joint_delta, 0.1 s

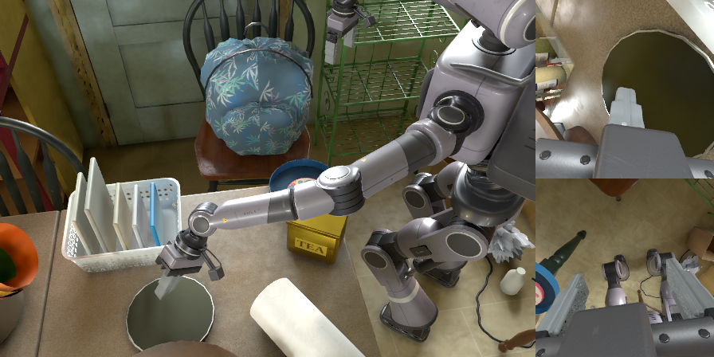R joints 102 0 -80 70 -82 103 -109, 448 27 992, 0 0 -100, 0 -100 0, 94. L joints 91 74 -116 41 75 -46 -33, 397 844 830, 16 63 -76, -19 -74 -65, 0. Torso joints 286. Camera -113 1125 1823, 40 -53 -75, -80 -60 -1

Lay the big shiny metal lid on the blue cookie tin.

L473483509453536533459501
